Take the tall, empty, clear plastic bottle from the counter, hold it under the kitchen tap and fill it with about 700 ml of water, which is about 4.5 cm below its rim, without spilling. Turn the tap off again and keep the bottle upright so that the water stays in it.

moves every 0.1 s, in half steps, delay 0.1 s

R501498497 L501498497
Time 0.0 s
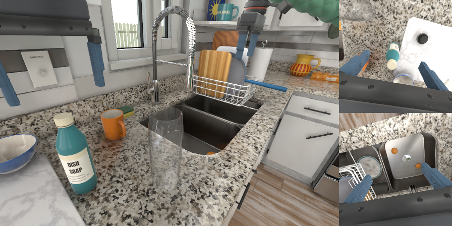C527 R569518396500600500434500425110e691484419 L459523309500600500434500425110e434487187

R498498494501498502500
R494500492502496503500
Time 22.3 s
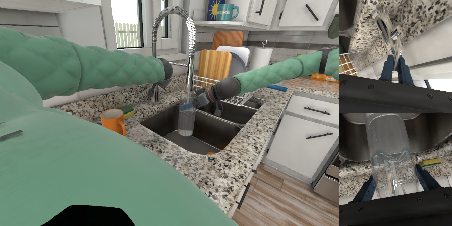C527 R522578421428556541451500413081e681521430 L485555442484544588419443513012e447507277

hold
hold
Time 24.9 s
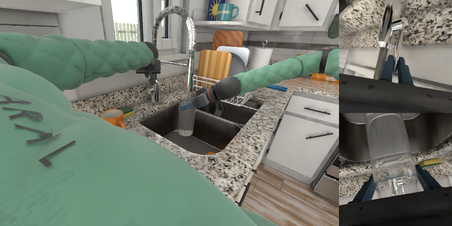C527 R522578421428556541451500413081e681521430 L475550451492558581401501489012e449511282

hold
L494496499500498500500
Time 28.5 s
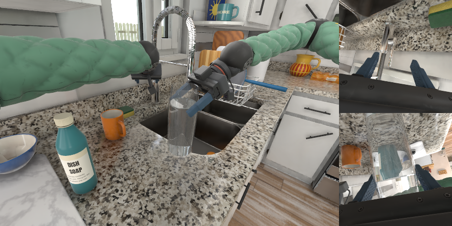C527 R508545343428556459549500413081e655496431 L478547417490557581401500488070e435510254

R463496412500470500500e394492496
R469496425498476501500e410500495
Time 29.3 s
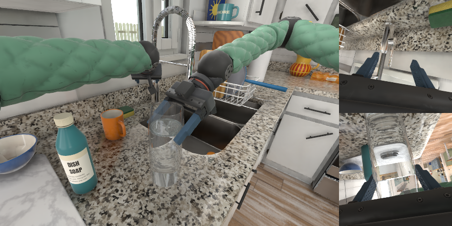C527 R498551322440556443569500428081e627495431 L478547417490557581401500488070e436510255

R502510496e490516499
Re493514500
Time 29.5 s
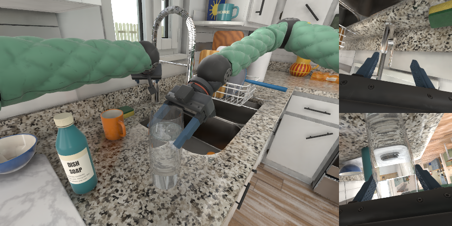C527 R498553322440556443569500428081e626496431 L478548417490557581401500488070e436510255

R502500496
hold
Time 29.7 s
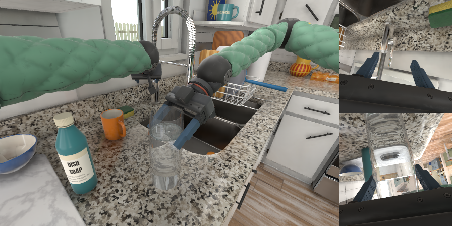C527 R498553322440556443569500428081e626496431 L478547417490557581401500488070e436510255

hold
R502496496
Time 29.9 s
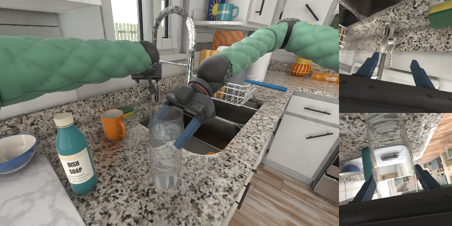C527 R498553322440556443569500428081e626496431 L478548417490557581401500488070e436510255

hold
hold
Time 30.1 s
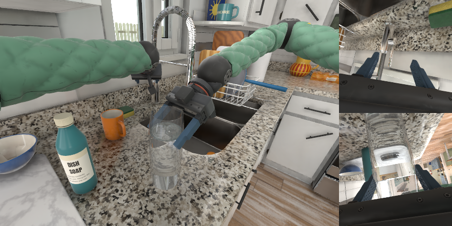C527 R498553322440556443569500427081e627496431 L478548417490557581401500488070e436510255

hold
R502494496500500500500
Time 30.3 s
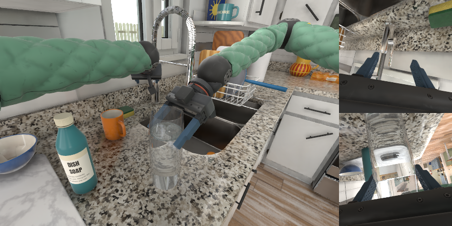C527 R498553322440556443569500427081e627496431 L478548417490557581401500488070e436510255

hold
hold
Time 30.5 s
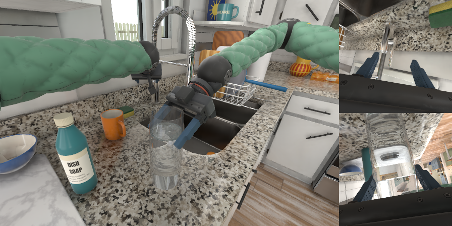C527 R499553322440556443569500427081e627496431 L478548417490557581401500488070e436510255

hold
R501498494501500502528
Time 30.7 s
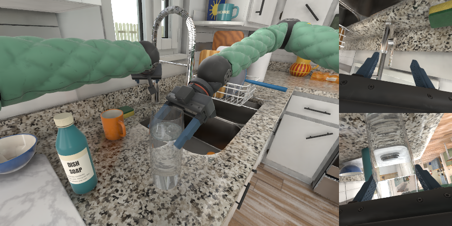C527 R499553322440556443569500427081e627496431 L478548417490557581401500488070e436510255

hold
hold
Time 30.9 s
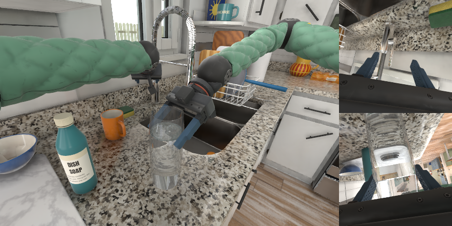C527 R499553322440556443569500428083e627496431 L478547417490557581401500488070e436510255

hold
hold
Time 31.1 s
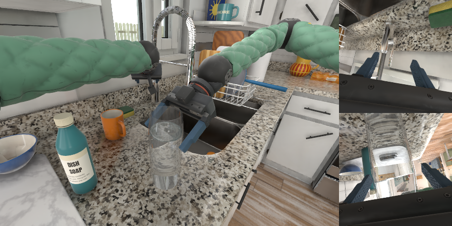C527 R499553322440556443569500428109e627496431 L478547417490557581401500488070e436510255

hold
R501498497
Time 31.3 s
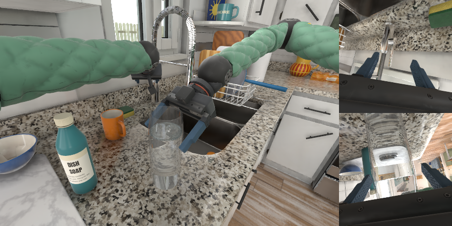C527 R499553322440556443569500428109e627496431 L478548417490557581401500488070e436510255

R506498501
R516500509
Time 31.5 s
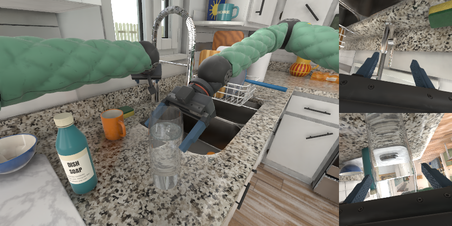C527 R499553323440556443569501427109e628497431 L478548417490557581401500488070e436510255

R531496525
R547490541e572530510
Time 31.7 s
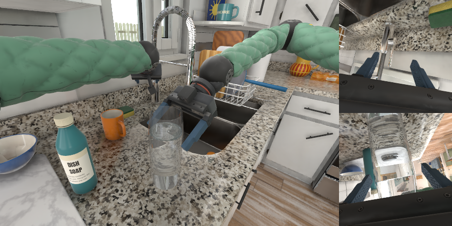C527 R501554324440556443569500428109e629497432 L478548417490557581401500488070e436510255

R560484554e596538510
R564480556e604546508
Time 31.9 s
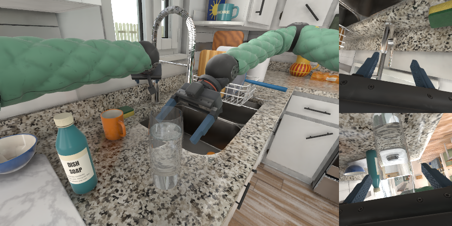C527 R506552330439556443569501427109e638499433 L478548417490557581401500488070e436510255

R559478552e595540501
R548480543
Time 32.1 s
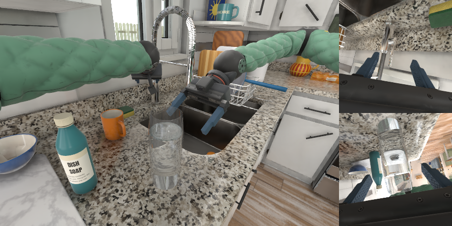C527 R514550337439556443569501427109e650503433 L478547417490557581401500488070e436510255

R529484526
R516490513
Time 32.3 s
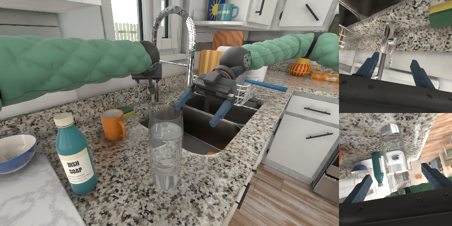C527 R519548342439556443569501427109e662507433 L478547417490557581401500488070e435510254

L498498497
R502498499
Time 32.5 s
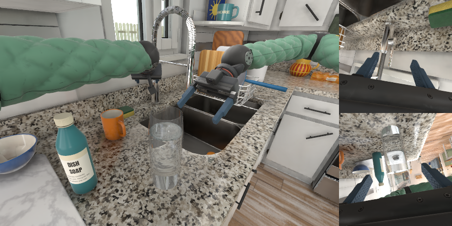C527 R520548343440556443569501427109e664507432 L478548417490557581401500488070e435510254

hold
hold
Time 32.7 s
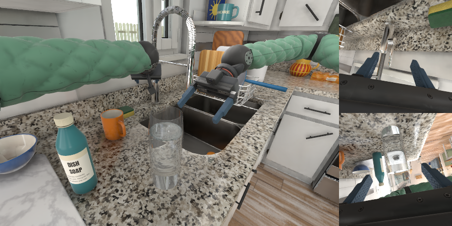C527 R520548343440556443569501427109e664508432 L478548417490557581401500488070e435510255

L502496496
hold
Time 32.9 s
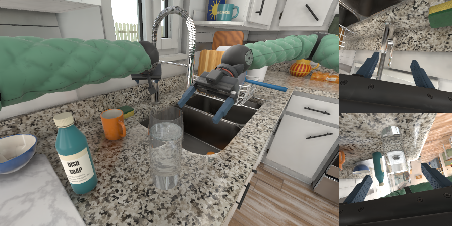C527 R520548343440556443569501427109e664508432 L478548417490557581401500488070e435510255

L501496497
hold
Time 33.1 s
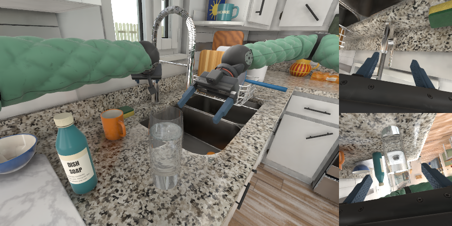C527 R520548343440556443569500428109e664508432 L478548417490557581401500488070e435510255

hold
hold
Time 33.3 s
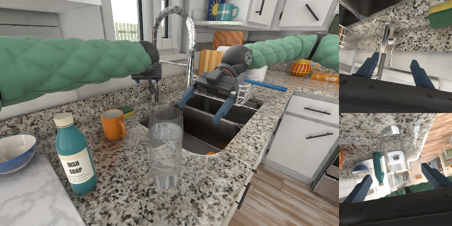C527 R520548343440556443569500428109e664508432 L478548417490557581401500488070e436510255

R502496496
hold
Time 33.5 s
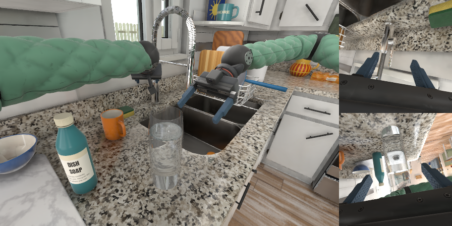C527 R520548343440556443569500428109e664508432 L478547417490557581401500488070e436510255

hold
R499498496
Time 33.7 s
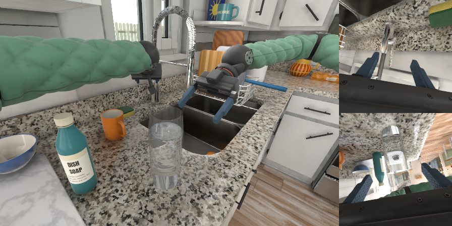C527 R520548343440556443569500427109e664508432 L478547417490557581401500488070e436510255

hold
hold
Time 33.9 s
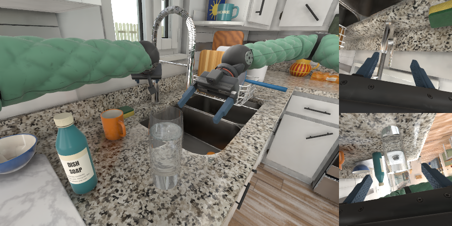C527 R520548343440556443569500428109e664508432 L478547417490557581401500488070e436510255

done
